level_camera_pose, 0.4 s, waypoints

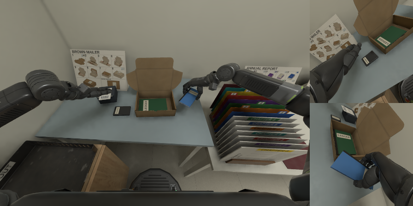R 218 438 445, -2 100 1, -78 -2 62, 64, tips 15 8 125, 21 87 126, 4 88 125, -12 88 121, -28 85 109. L -265 394 323, 12 99 -9, -16 -7 -99, 30, tips 55 -104 75, 26 -143 97, 4 -154 102, -18 -145 98, -40 -123 85. Base. Head 0 49. Camera 586, 0 75 66, 100 0 0
R554610361498600501422498562064t500500500i500500500m500500500r500500500l500500500 L434599331512599491484493401030t500500500i500500500m500500500r500500500l500500500 B500500500 E500500

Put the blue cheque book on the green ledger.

R537613358500600501459499591050t501529496i500483499m500493499r500498500 L434599331513599491484493401029t501500500l500500501
